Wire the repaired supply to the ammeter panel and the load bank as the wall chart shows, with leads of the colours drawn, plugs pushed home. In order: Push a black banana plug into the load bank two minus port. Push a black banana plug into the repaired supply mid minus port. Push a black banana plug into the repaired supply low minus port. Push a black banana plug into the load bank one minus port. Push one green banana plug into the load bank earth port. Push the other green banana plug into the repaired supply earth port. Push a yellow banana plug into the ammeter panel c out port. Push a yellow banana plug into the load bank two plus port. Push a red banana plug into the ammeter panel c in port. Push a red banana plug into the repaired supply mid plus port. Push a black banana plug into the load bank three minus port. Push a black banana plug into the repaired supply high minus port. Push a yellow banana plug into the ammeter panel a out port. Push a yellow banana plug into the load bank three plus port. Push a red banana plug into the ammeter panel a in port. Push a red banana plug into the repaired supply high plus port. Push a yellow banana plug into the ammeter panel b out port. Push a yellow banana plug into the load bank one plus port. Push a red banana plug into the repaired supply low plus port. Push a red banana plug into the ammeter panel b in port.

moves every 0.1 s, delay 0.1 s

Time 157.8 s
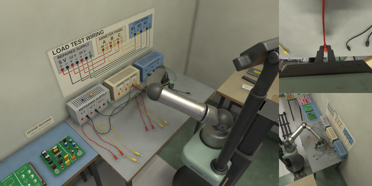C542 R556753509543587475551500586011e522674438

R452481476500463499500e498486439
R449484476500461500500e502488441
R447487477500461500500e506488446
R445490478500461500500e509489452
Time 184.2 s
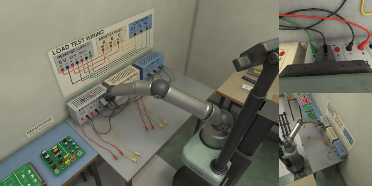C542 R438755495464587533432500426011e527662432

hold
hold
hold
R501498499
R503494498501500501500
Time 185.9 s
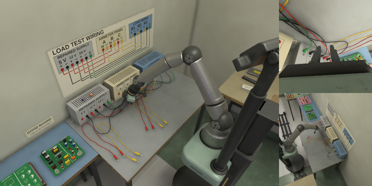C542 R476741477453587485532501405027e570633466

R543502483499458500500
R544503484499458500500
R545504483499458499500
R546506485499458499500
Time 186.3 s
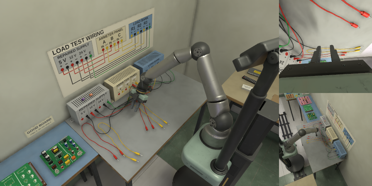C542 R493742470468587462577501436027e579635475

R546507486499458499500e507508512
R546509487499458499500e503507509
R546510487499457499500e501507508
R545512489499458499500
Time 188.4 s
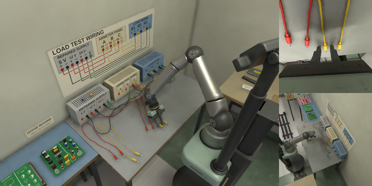C542 R536765457534587463574500567027e576647487

hold
R500500500500500500474
hold
hold
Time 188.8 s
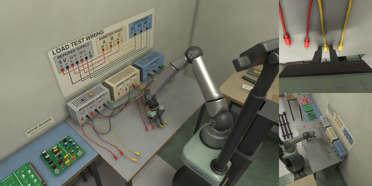C542 R536766457534587463574500567011e576647487

hold
R500499500
R500496500
R499492501500501500500
R497485502500507500500
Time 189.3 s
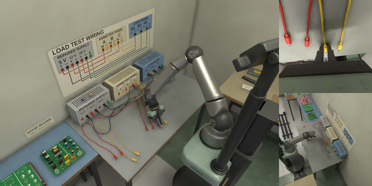C542 R536764457533587463575500566011e577646486

R495478504500514500500
R489473509500523500500
R482471515500532500500
R477474521499537500500
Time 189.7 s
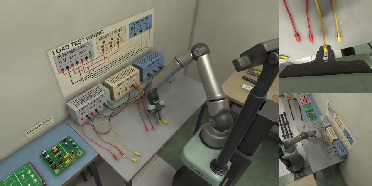C542 R531753461519587454593499537011e585639483

R473478526499540500500
R471483530500541500500
R470487531500541501500
R468491533500541501500
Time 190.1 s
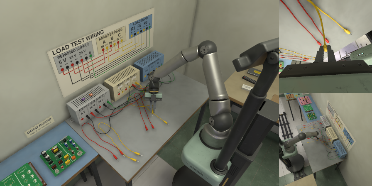C542 R520745472492587451599499483011e591636481

R468494534500540500500
R469497535501541500500
R469499535501541500500
R469501535501541500500
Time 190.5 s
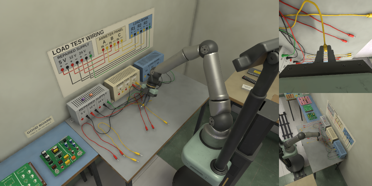C542 R504743489462587468564499423011e590634479

R470504536501541500500
R471506536501541500500
R471507536501541500500
R471509535501541500500
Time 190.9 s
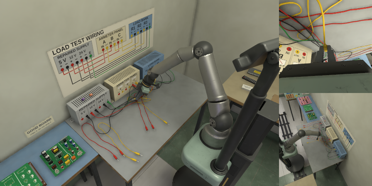C542 R491745505451587497505499400011e579634474

R473511534501541500500
R475514533501539500500
R476515530501536500500
R480514524501529499500
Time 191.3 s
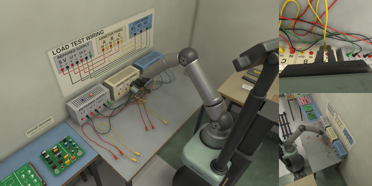C542 R479751519457587525448499415011e556639461

R484512517501520499500
R489509511501511500500
R494507506
R498503502
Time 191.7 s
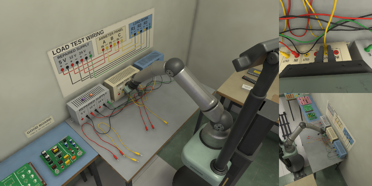C542 R474755525463587533432499426011e545646455

hold
R500500500
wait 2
R499500501
R497500503501500500500
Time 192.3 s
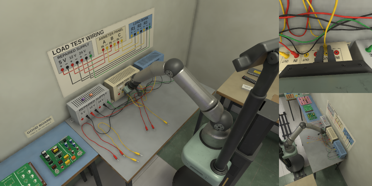C542 R474755525463587533433500426011e545647455

R496500504
R495500504
hold
hold
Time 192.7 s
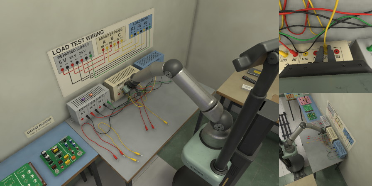C542 R472755527463586534433500426011e544648455

hold
R497500503
R494500506
R492500508
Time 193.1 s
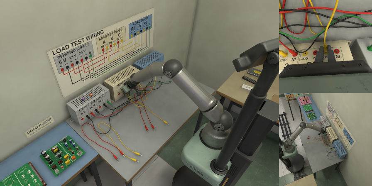C542 R472755527463587534433500426011e543649456

R492501508
R493500508e494507500
R492500508
R496500504
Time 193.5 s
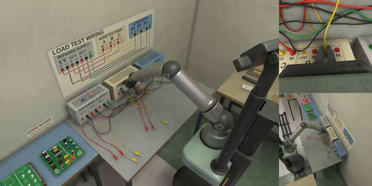C542 R470755529464587533433500426011e541651456

R498500502
R499500502
hold
hold
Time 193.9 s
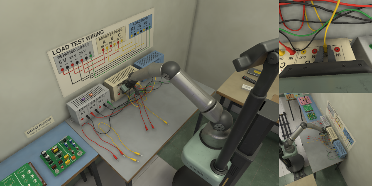C542 R470755529463587534433500426011e541651456

R500500500500500500500
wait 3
R500500500500500500515
hold
hold
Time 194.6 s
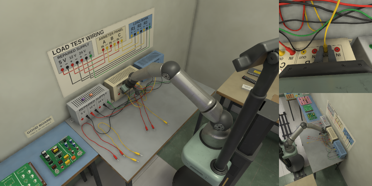C542 R470755529463587533433500426026e541651456

hold
R500499500
R502496499
R504492496501500501500
R508487492
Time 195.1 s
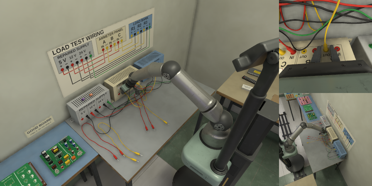C542 R470754529463587534433500426026e542650456

R513484487500496500500
R519483481499488500500
R523484477499479500500
R525486475500471500500
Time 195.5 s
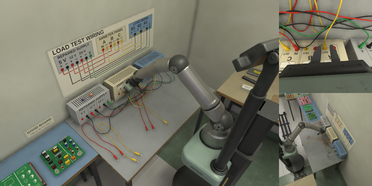C542 R478746521457586527447500415026e556638458

R525489472500464499500
R527491470500460500500
R529493468499458500500
R530496468499457500500e539499523
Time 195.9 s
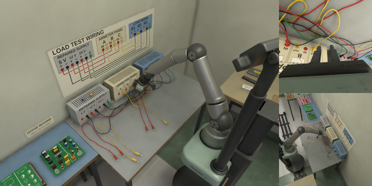C542 R491742508450587500502501400026e578632471

R530498468499457500500e529502518
R532500469499457500500e523504515
R534502469499457500500
R534504469499457500500
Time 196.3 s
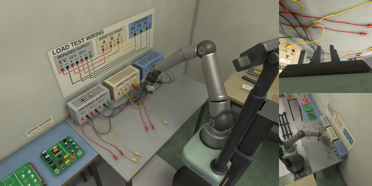C542 R503741496458587473556501417026e587633476

R535505470499457500500
R535506471499457499500
R535507472499457499500
R535509473499457500500
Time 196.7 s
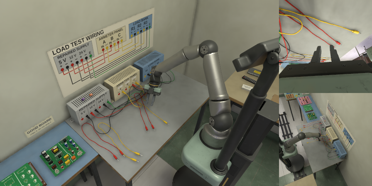C542 R521744481488587452597500476026e591635481

R535511475500457500500
R534512476500457499500
R531512479500459499500
R526512484500464499500
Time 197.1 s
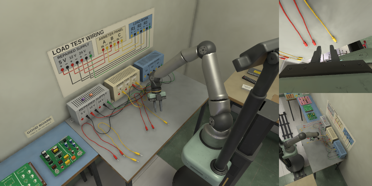C542 R536749471520587454592500540026e589637481

R520510488500470500500
R512508492500479500500
R507505496500488499500
R503502499500495499500
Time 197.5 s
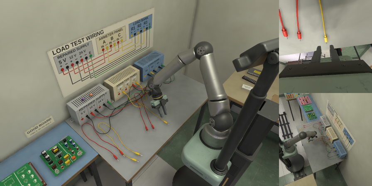C542 R542753467534587464573500568026e585638481

R501500500500499500500
hold
hold
R500503499
R501507499
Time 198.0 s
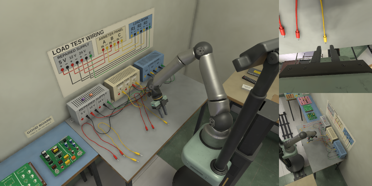C542 R542753467535587464572500569026e585638481

R503514497
R504519496
R504522495
R504521495
